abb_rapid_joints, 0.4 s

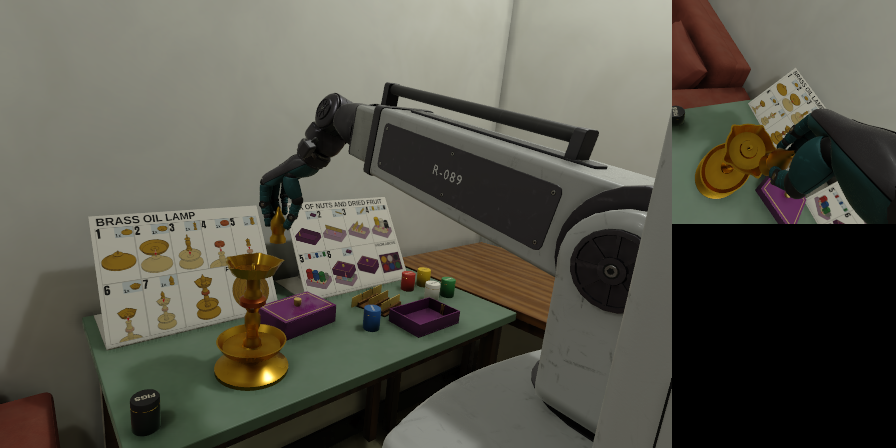R joints -1 101 41 21 -70 -35, 645 85 313, 1 0 -100, 82 57 1, 22, tips 15 29 122, 21 67 123, 4 65 123, -12 60 119, -28 62 108. Torso joints 694. Base. Camera -84 381 493, 84 -49 -22, -49 -87 6
MoveAbsJ [-1.0,100.9,41.0,20.7,-69.7,-35.4], vmax, fine, tool0;
g_MoveTo 22.3;
Set_thumb [15.2,28.7,121.8];
Set_index [21.2,67.2,122.7];
Set_middle [3.6,64.6,123.5];
Set_ring [-12.1,60.4,119.3];
Set_little [-27.9,62.2,107.8];
Set_torso [693.7];
Set_base [0.0,0.0,0.0];

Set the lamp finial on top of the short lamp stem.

MoveAbsJ [-4.9,99.1,54.7,22.3,-68.5,-37.9], vmax, fine, tool0;
g_MoveTo 7.5;
Set_thumb [16.1,41.8,117.8];
Set_index [20.6,59.4,121.1];
Set_middle [4.3,58.5,121.2];
Set_little [-27.8,62.6,107.8];
Set_base [0.1,-0.1,0.0];
